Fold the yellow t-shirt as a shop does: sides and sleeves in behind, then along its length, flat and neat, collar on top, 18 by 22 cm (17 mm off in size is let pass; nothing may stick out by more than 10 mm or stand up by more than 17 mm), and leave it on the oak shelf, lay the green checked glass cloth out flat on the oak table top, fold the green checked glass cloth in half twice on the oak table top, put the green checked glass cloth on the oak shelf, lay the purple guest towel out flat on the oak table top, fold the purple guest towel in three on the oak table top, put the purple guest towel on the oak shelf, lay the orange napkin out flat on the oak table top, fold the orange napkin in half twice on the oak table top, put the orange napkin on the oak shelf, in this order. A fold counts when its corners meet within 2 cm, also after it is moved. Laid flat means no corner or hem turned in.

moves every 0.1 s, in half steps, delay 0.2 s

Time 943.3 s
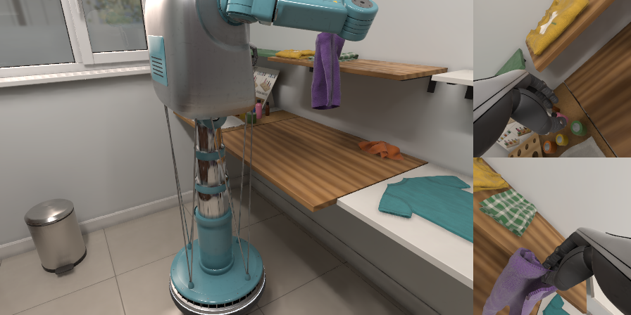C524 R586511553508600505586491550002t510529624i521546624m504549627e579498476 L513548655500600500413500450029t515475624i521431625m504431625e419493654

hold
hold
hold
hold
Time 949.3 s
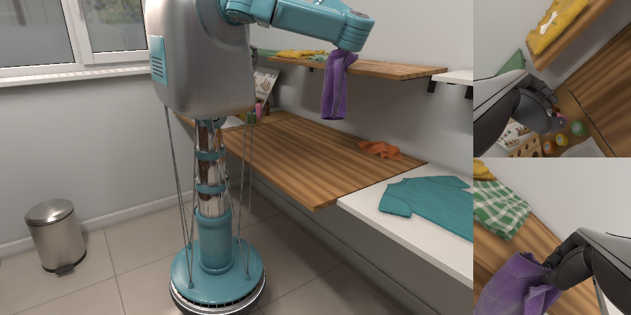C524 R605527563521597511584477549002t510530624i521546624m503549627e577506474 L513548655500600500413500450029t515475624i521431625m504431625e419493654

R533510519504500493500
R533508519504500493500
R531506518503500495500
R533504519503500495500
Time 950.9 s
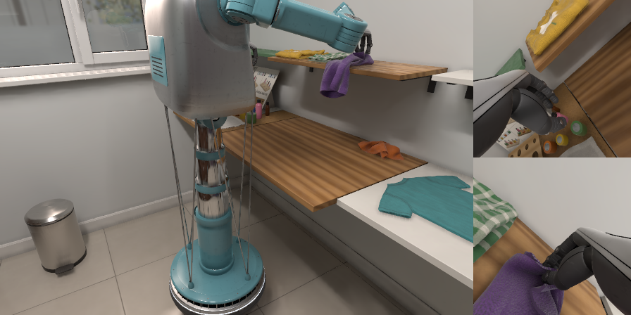C524 R627532576530594517581466547002t510530624i521546624m504550627e576507485 L513548655500600500413500450029t515475624i521431625m504431625e419493654

hold
hold
hold
R498500499
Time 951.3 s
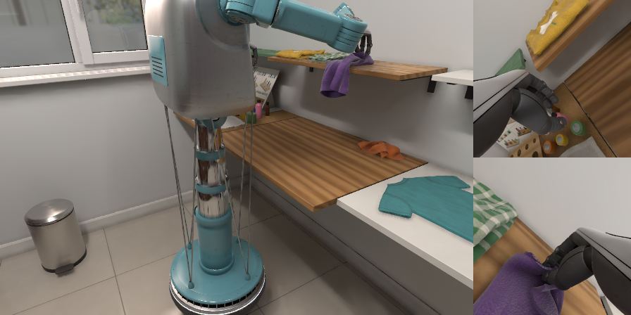C524 R627532576530594517581465547002t510530624i521546624m504550627e576508485 L513548655500600500413500450029t515475624i521431625m504431625e419493654

hold
hold
hold
hold
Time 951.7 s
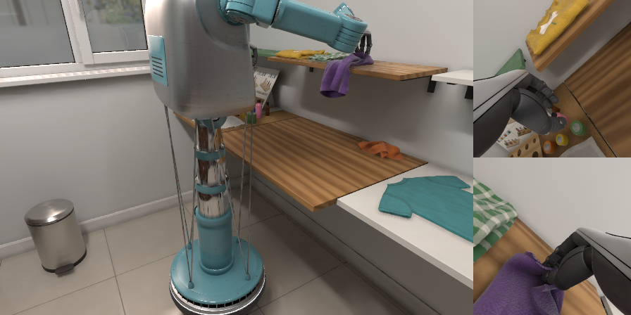C524 R627532576530594517581465547002t510530624i521546624m504550627e576508485 L513548655500600500413500450029t515475624i521431625m504431625e419493654

hold
hold
hold
hold
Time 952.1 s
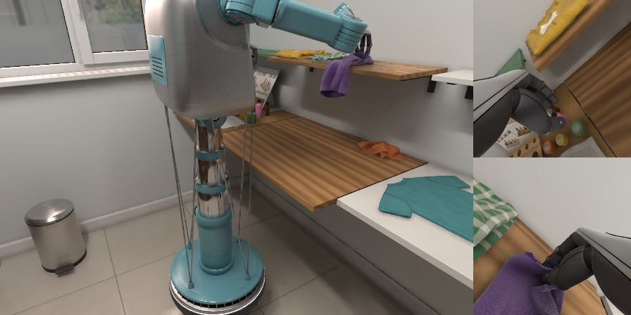C524 R627532576530594517581465547002t510530624i521546624m504550627e576508485 L513548655500600500413500450029t515475624i521431625m504431625e419493654

hold
hold
hold
hold
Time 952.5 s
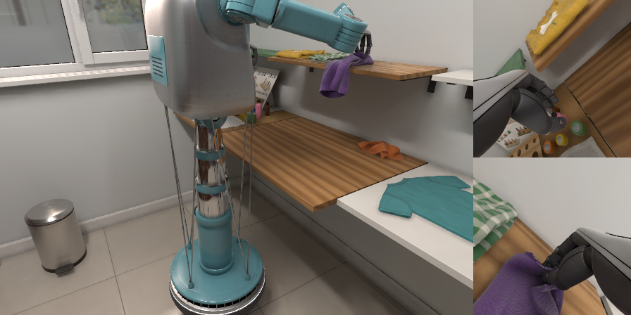C524 R627532576530594517581465547002t510530624i521546624m504550627e576508485 L513548655500600500413500450029t515475624i521431625m504431625e419493654

hold
hold
hold
hold
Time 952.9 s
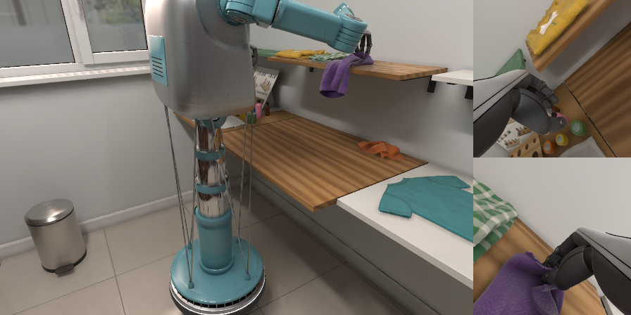C524 R627532576530594517581465547002t510530624i521546624m504550627e576508485 L513548655500600500413500450029t515475624i521431625m504431625e419493654

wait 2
R503500502
R507500504
R513500510
R519502511
R524502514501500498500
R530502517
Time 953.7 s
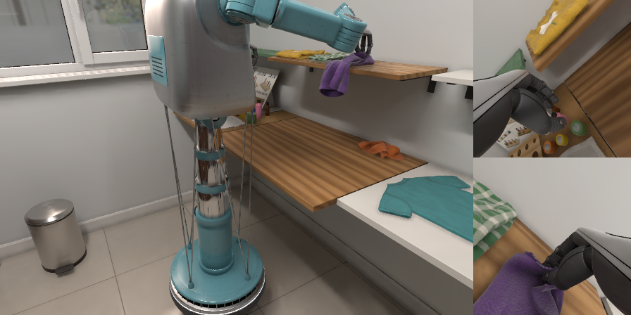C524 R628532577530594517581466547002t510530624i521546624m504550627e576507486 L513548655500600500413500450029t515475624i521431625m504431625e419493654

R531502518501500498500
R530504517
R530504517502500497500
R531502518
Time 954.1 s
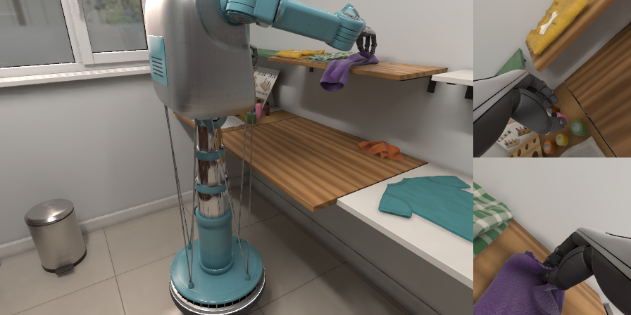C524 R634532580530594518581465547002t510530624i521546624m504550627e576506491 L513548655500600500413500450029t515475624i521431625m504431625e419493654

R531502518
R530504517501500498500
R530506517502500497500
R530506517
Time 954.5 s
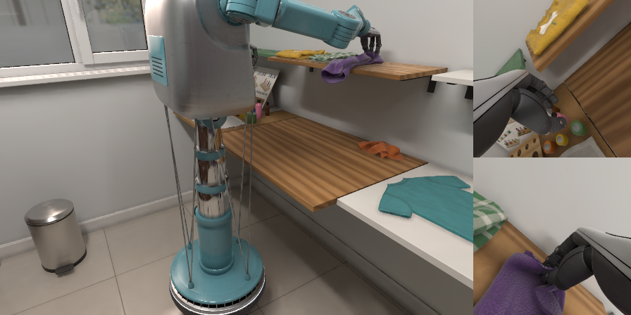C524 R641533584531593518581464546002t510530624i521546624m504550627e575505497 L513548655500600500413500450029t515475624i521431625m504431625e419493654

R530506517
R530506517501500498500
R528508516
R524508514
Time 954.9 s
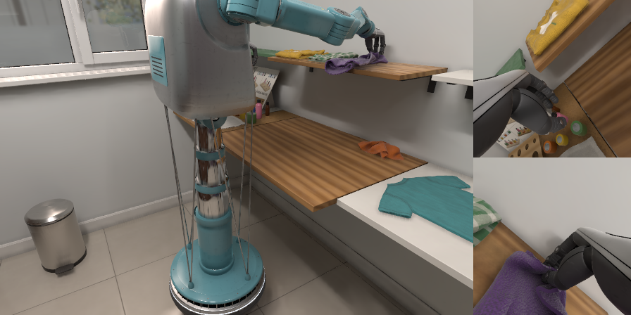C524 R647534587532593519580462546002t510531624i521546624m504550627e573503505 L512548655500600500413500450029t515475624i521431625m504431625e419493654

R518508508
R511506504501502498500
hold
hold
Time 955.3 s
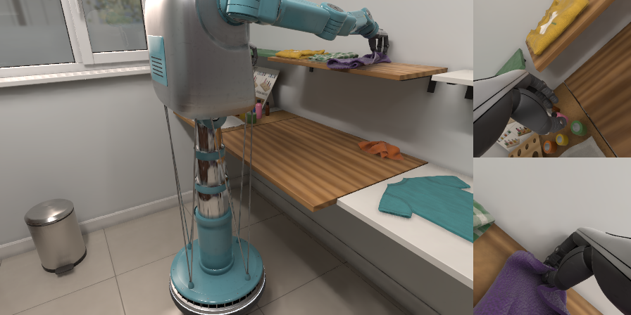C524 R652534590533592519580462546002t510531624i521546624m504550627e570500513 L512548655500600500413500450029t515475624i521431625m504431625e419493654

hold
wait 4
R503506502
hold
R505504503
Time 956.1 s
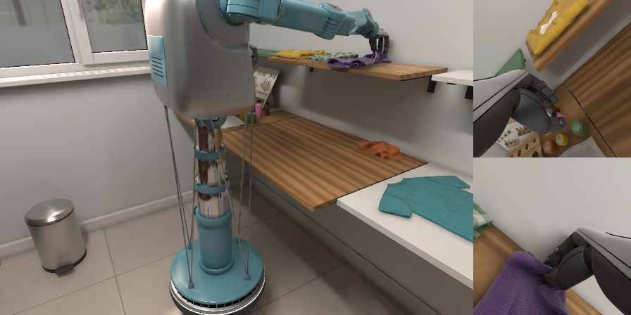C524 R652534590534592519580461545002t510531624i521546624m504550627e570499514 L512548655500600500413500450029t515475624i521431625m504431625e419493654

R510502503
R511500504
R509500505
R505500503
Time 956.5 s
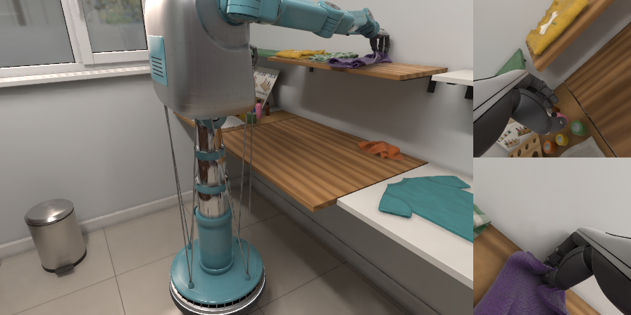C524 R653534591533592519580461545002t510531624i521546624m504550627e569498517 L512548655500600500413500450029t515475624i521431625m504431625e419493654

R503500502
hold
hold
hold
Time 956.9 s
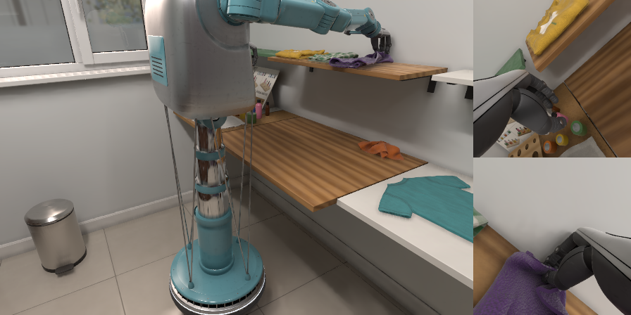C524 R654534592533592519580461545002t510531624i521546624m504550627e566495521 L512548655500600500413500450029t515475624i521431625m504431625e419493654

hold
hold
R501498498501500498500t509540482i496477487
R497500498502500497500t508532488i498485492m501490493
R493502496t506515496i499503499m500503496e519516458
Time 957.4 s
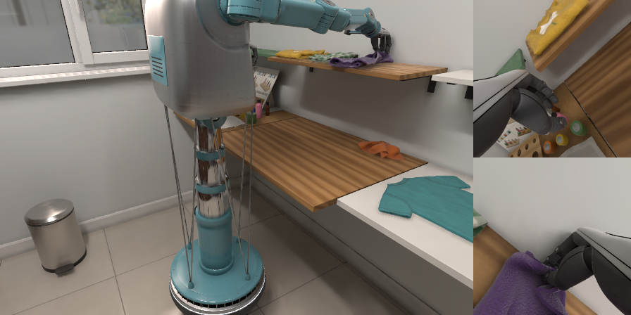C524 R654533592534592520580461545002t510531624i521546624m504550627e566495521 L512548655500600500413500450029t515475624i521431625m504431625e419493654

R492502493501500498500t505502500i500513501m500512498e518508464
R491500495502500497500t505499501i501518502m499511499
R491500495t505497501i500512500m499508499
Rt503498501i500508499m500503500
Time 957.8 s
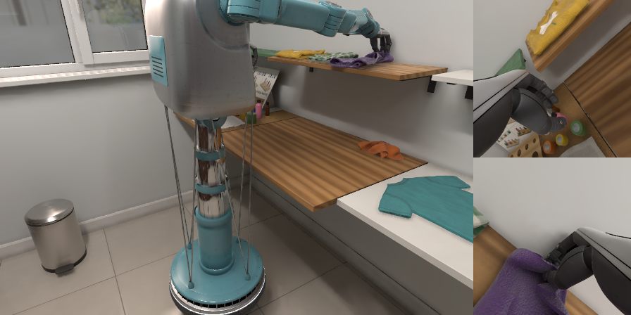C524 R653533591536591520579459545009t512533624i521556625m504559625e570498514 L513548655500600500413500450029t515475624i521431625m504431625e419493654

Rt502498500i500500499
Ri500497500m500499500
R499500502t501498500
hold
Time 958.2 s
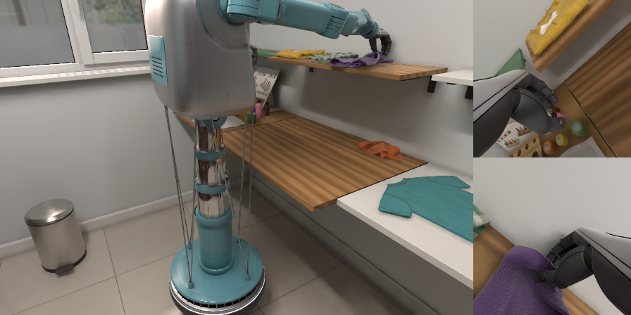C524 R652533590536591521579458545018t516532624i521565625m504564625e571499511 L513548655500600500413500450029t515475624i521431625m504431625e419493654

hold
Rt500499500
R500498500
R500494500501498498500t499499500
R498486499
R498476496502500497500
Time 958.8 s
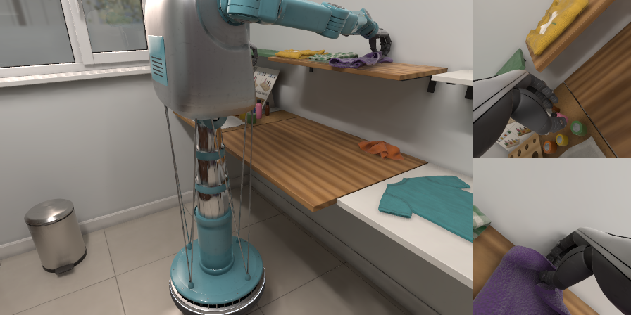C524 R652533590536591521579458545016t516531624i521562625m504563625e571499511 L513548655500600500413500450029t515475624i521431625m504431625e419493654

R495466493t499501500
R493460492502500497500
R494458487
R492460482
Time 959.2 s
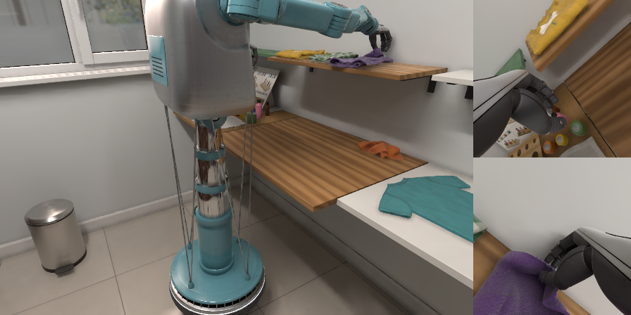C524 R652528590538590522578456545017t516530624i521562625m504563625e573498508 L513548655500600500413500450029t515475624i521431625m504431625e419493654

R492466477
R494474471499500502500
R497482466498500503500
R498486460497500505500
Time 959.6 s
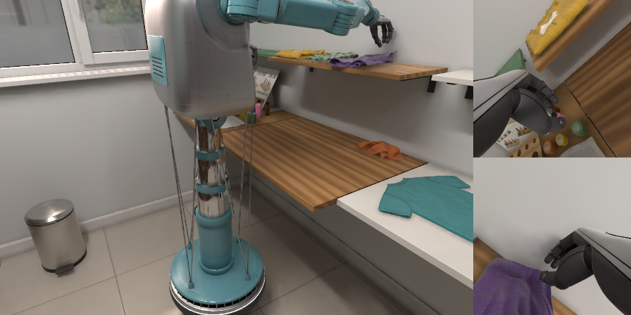C524 R650520586539589523577455544016t515531624i521562625m504563625e576496501 L513548655500600500413500450029t515475624i521431625m504431625e419493654

R497490457497500505500
R497490457497500505500
R497492457497500505500
R499492458497500505500e507486460
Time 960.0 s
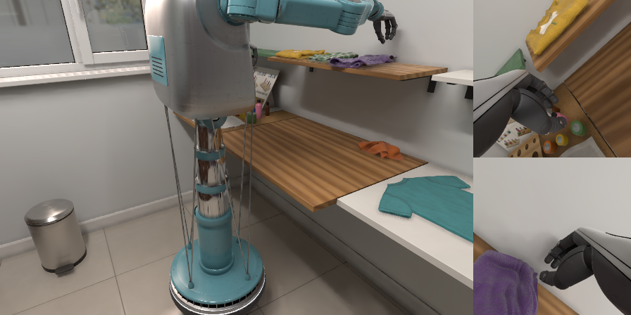C524 R649517578537591521579458545016t515531624i521562625m504563625e578496493 L513548655500600500413500450029t515475624i521431625m504431625e419493654

R500494456497500505500e506488462
R498492455497500505500
R496492459497500505500
R499492462497500505500
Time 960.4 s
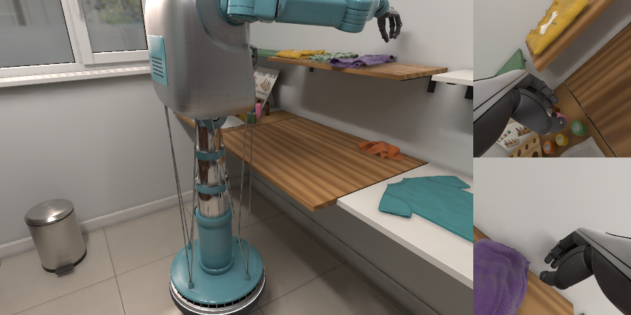C524 R649515568533592519580461546016t515531624i521562625m504563625e579494484 L513548655500600500413500450029t515475624i521431625m504431625e419493654

R500494472
R500496484498500503500
R501498491
hold
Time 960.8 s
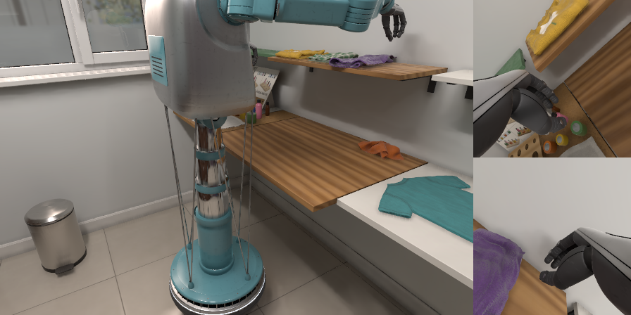C524 R648513560530594518581465547016t515531624i521562625m504563625e579493478 L513548655500600500413500450029t515475624i521431625m504431625e419493654

hold
hold
R499502497500498500500t500494500i500506500m500506500
R501504491500494500500t500493500
R504510481500488500500
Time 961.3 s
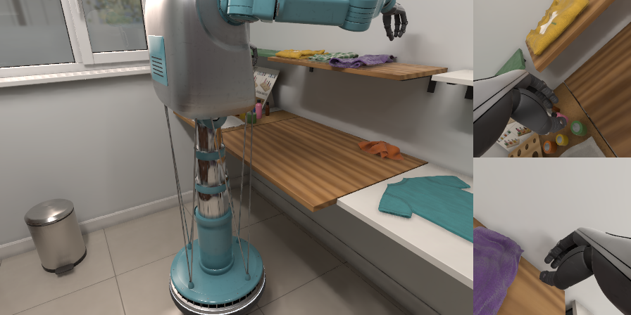C524 R648513559529594517582466547016t515531624i521562625m504563625e579493477 L513548655500600500413500450029t515475624i521431625m504431625e419493654

R504514472500484500500i500502500
R505520464499478502500i500501500
R508524458499474502500
R510524455499472502500
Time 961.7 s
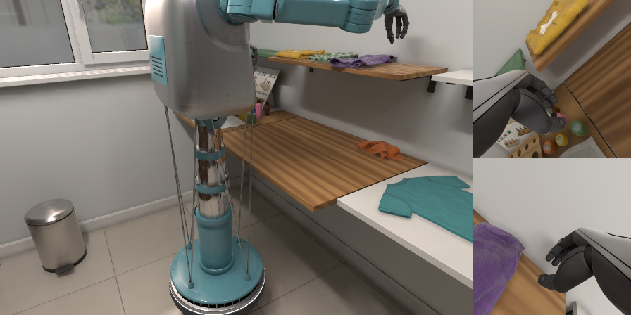C524 R648515556528594519578466553028t515525624i521568625m504569625e579494473 L513548655500600500413500450029t515475624i521431625m504431625e419493654

R508524454499470502500
R507524456499470502500
R507524456497472501500
R509526457497472501500
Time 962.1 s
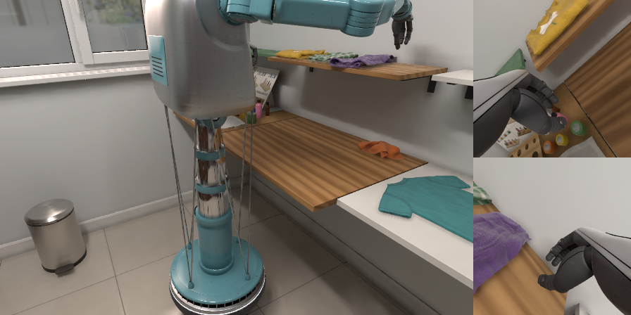C524 R650520547522595523566468568029t515525624i521569625m504569625e578496465 L513548655500600500413500450029t515475624i521431625m504431625e419493654

R508524458500472500500
R505520464500474500500
R504516468500478500500
R502512480499486502500
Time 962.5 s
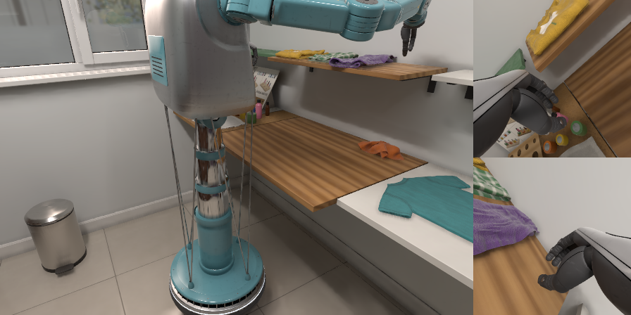C524 R651525537517595527550468580029t515525624i521569625m504569625e577499462 L513548655500600500413500450029t515475624i521431625m504431625e419493654

R501508489497492501500
hold
hold
hold
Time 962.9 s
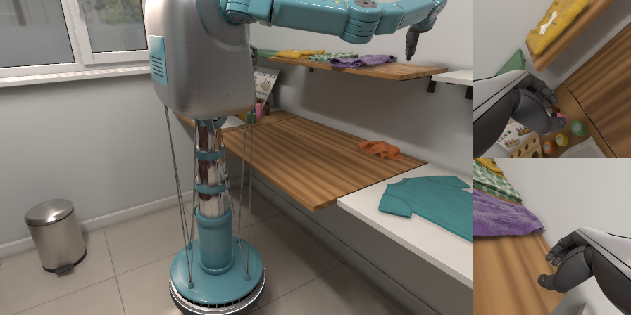C524 R652528533513595528541469586029t515525624i521569625m504569625e577500463 L513548655500600500413500450029t515475624i521431625m504431625e419493654

R500498504500502500500t500502500i500497500m500497500
R496494511500504500500t500508500i500491500m500492500
R491488525500508500500t500511500i500489500m500489500
R486484536500514500500t501508498i500495498m500498499
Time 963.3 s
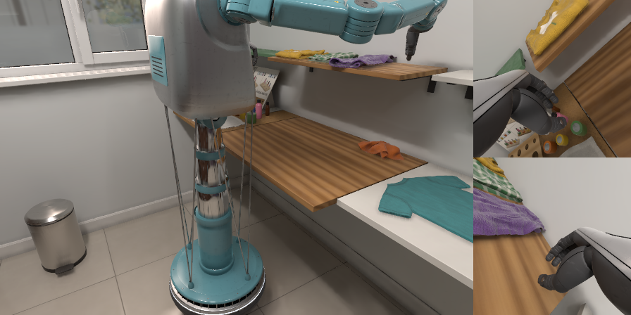C524 R652528533513595528541469586027t515525624i521567625m504567625e577500463 L513548655500600500413500450029t515475624i521431625m504431625e419493654

R482478547500518500500t500499500i500498500m500499500e502484497
R481474554499520502500t500502500i500498500m500497500
R480472555499522502500t500500501i500498501
R479474557500522500500t500503501
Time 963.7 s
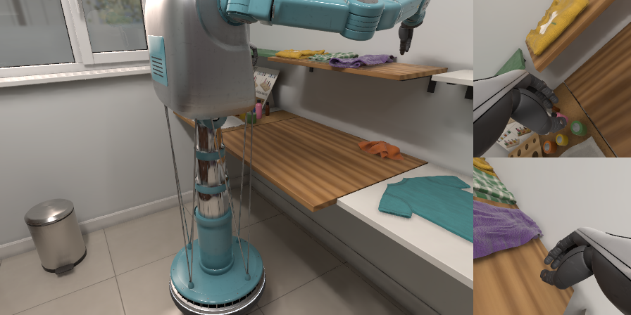C524 R649524541516595526550470581013t515533623i521560625m504561625e577498462 L513548655500600500413500450029t515475624i521431625m504431625e419493654

R479474557500522500500t500505499i500496499m500498499
R481476558499520502500t502517494i499488496m501494498
R481482561500520500500t500502499i500498499m500499500
R481492561500518500500t499496502i500504501m500502501
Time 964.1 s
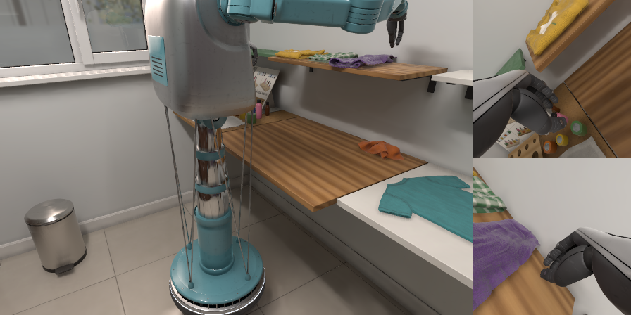C524 R644518553520596522563470572004t515537624i521555625m504557625e578494467 L513548655500600500413500450029t515475624i521431625m504431625e419493654

R483498562500516500500
R483504562499514502500
R485508563499514502500
R485510563500514500500e497494561
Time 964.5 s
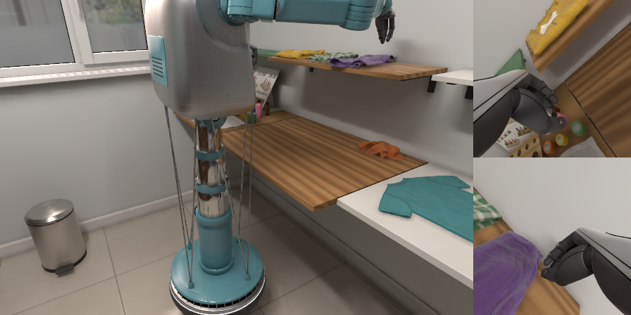C524 R641517566522596519572471564005t515536624i521557625m504557625e579493477 L513548655500600500413500450029t515475624i521431625m504431625e419493654

R484508564500514500500e494492563
R485508563500514500500e490494566
R486512561500514500500
R487514559500512500500
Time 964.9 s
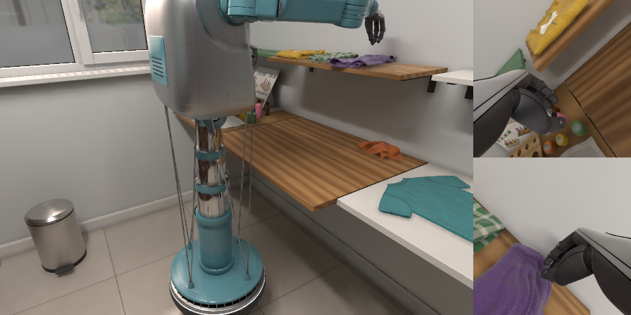C524 R637519580523596516578472556006t515536625i521557625m504557625e579492490 L513548655500600500413500450029t515475624i521431625m504431625e419493654

R490522550500510500500
R494532535500508500500
R498540520
R501542510500502500500
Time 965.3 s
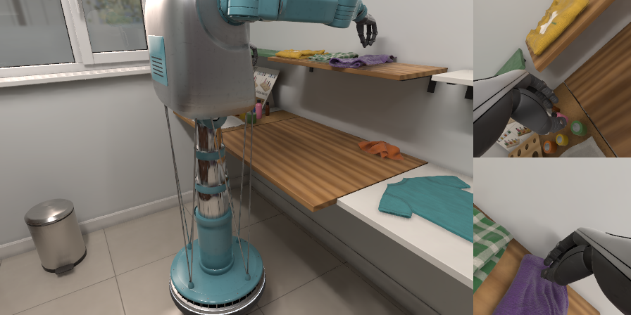C524 R635523591524596514583472549006t515536625i521557625m504557625e575492504 L513548655500600500413500450029t515475624i521431625m504431625e419493654

R502532504
R502518501
R500508500
hold
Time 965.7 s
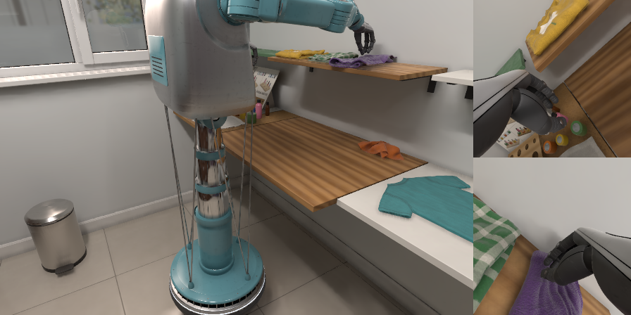C524 R635530593524596514583472548006t515536625i521557625m504557625e573495508 L513548655500600500413500450029t515475624i521431625m504431625e419493654

hold
R500502500
R500504500
R502508501
R502512501
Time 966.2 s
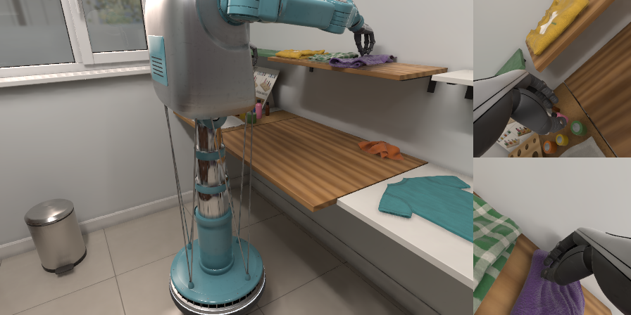C524 R635531593524596514583472548006t515536625i521557625m504557625e573496508 L513548655500600500413500450029t515475624i521431625m504431625e419493654

R502516501
R502516501
R500516500
R500516500
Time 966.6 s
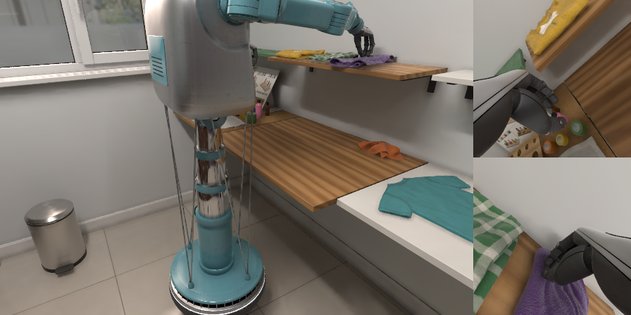C524 R636534593524596514583472548006t515536625i521557625m504557625e573497508 L513548655500600500413500450029t515475624i521431625m504431625e419493654

R502512501
R502508501t501500500
hold
hold
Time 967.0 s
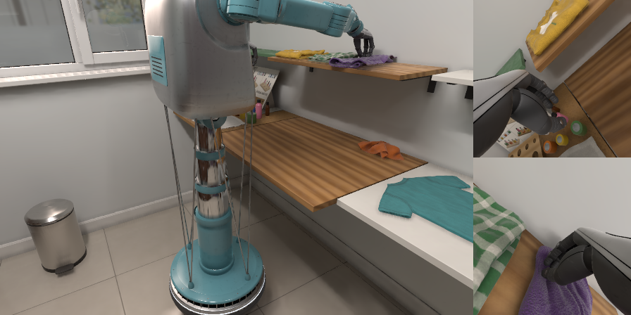C524 R635535594524596514583472548005t514537625i521557625m504558625e573498509 L512548655500600500413500450029t515475624i521431625m504431625e419493654

hold
R503508502t502499500
R505508503
R507506504t502498500
R510506506
R510506506
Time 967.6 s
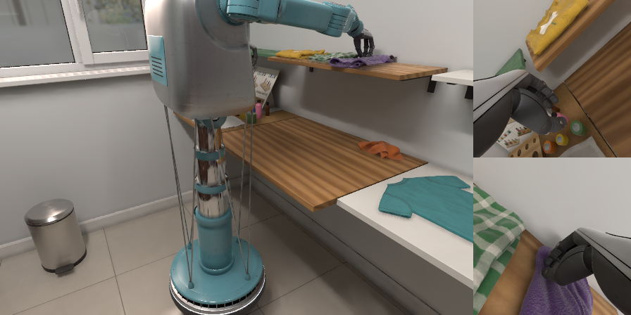C524 R636536594524596514583472548005t515537624i521557625m504558625e572498509 L512548655500600500413500450029t515475624i521431625m504431625e419493654

R510506506
R512506507t501498501
R512506507
R510506506
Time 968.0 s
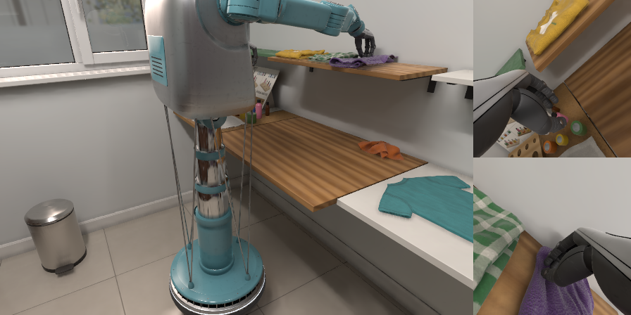C524 R638536595524596514583472548006t516536624i521557625m504557625e571497512 L512548655500600500413500450029t515475624i521431625m504431625e419493654

R510506506
R512506507
R512506507
R510506506t500499500
